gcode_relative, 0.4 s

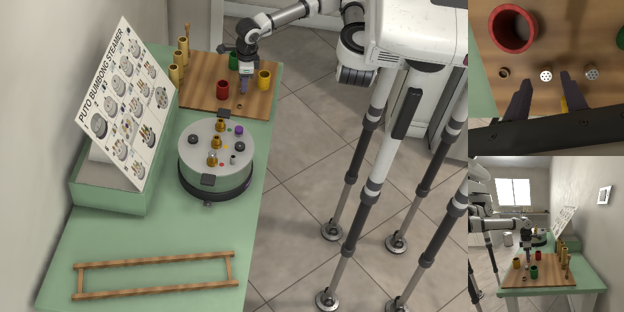R 569 -168 60, 0 0 -100, 19 -98 0, 41. Base. Camera 437 1314 1481, 6 -63 -77, -99 -16 5

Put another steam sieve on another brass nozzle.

G91 G1 X0.2 Y0.4 Z-17.6
